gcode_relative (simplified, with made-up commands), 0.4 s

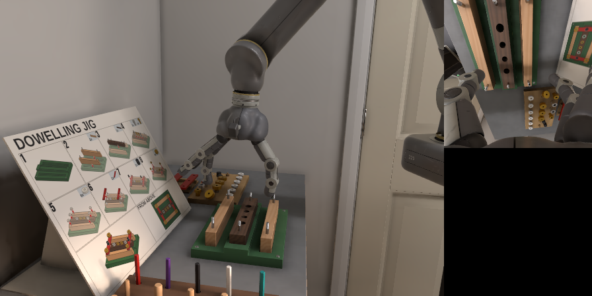R 540 -126 972, 6 -3 -100, 86 -50 7, 124, tips 0 -76 176, 30 124 157, 0 71 178, -30 124 157. Base. Camera 743 673 1243, -20 -95 -23, -98 20 2

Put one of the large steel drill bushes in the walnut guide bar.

G91 G1 X21.2 Y-92.4 Z2.6 A0.3 B0.1 C-15.5 S98.1
M100 (thumb) 0.0 8.1 -0.1
M100 (middle) 0.0 -13.4 0.0
